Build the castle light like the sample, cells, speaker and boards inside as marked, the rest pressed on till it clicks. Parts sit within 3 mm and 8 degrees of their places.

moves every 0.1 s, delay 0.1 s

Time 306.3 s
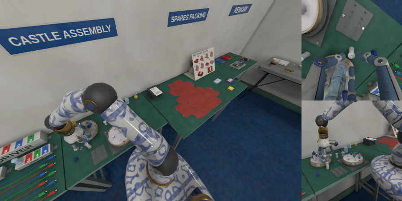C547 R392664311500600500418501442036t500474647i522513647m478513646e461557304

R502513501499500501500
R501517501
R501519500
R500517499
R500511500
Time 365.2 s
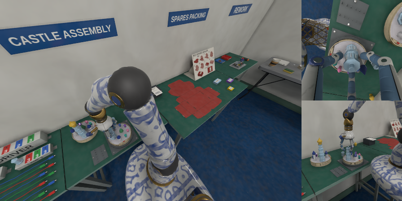C547 R433654325499600501459499591049t500467646i528517646m472516646e488539294

R500498500
R500491500t500503499i496497499m504497499
R500482501t500501500i499500500m500499500
R500472504
R498467509500501499500t500499501
R492480526500505499500i501501500
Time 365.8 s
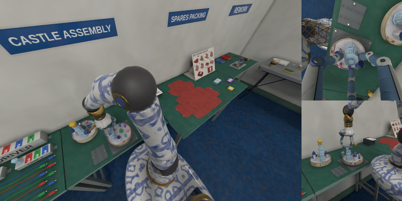C547 R433647326499600501459498591046t500469646i526515646m473515646e492537291

R486498543499508500500i501500500
R484511551499510500500m500501500
R485518549500511500500
R486526546501512500500
R487532542501512500500
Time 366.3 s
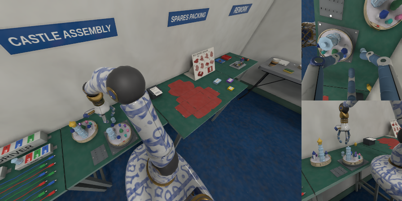C547 R427645347500600500473500596047t500468647i527516647m473516646e483543302

R491536531500510500500
R494537520500508501500
R497530511501506501500
R499521504
R500511501501501500500
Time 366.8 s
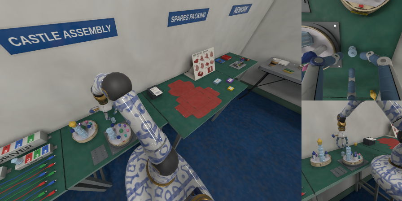C547 R422663362500600499490501599047t500468647i527516647m473516646e471555315

hold
hold
hold
hold
R501508500
R502516501500500501500
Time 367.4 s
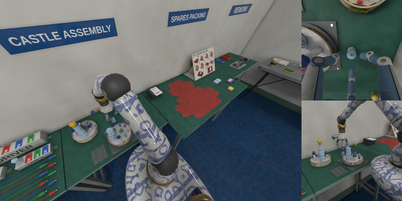C547 R422667362500600500491500600047t500468647i527516647m473516646e470557316

R502522501
R501524500
R499520500
R499513500
R501507500
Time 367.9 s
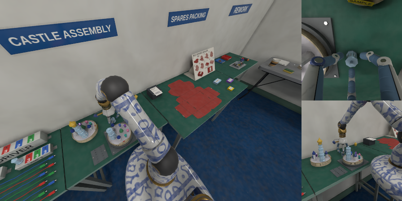C547 R422678363500600500491500600047t500468647i527516647m473516646e467562319

hold
hold
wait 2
Rt500506500i495497500m504497500
Rt500512500i490494500m509494500
Rt500512500i490494500m510494500
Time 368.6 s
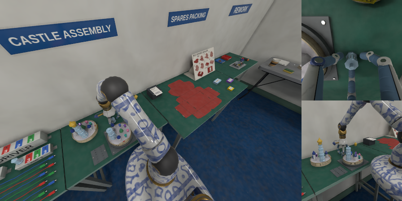C547 R423679363500600500491500600043t500471647i526515647m474515646e467562320

Rt500511500i490494500m510494500
Rt500506500i495497500m504498500
Rt500501500i499499500m501500500
Rt500515492i482489489m518490490
Rt500526484i468481476m531482477
R500495499t500528482i466480473m533481474
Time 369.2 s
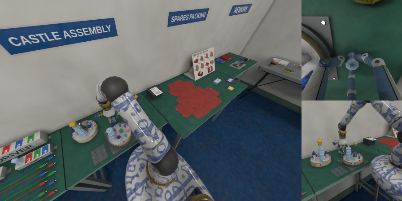C547 R423679363500600500491500600023t500482647i517510647m483510647e467562320

R500486499t500526484i468481475m531481476
R500474498t500526484i466480473m532480475
R501462496t500527482i465479470m534479472
R503454491t500528482
R505450484
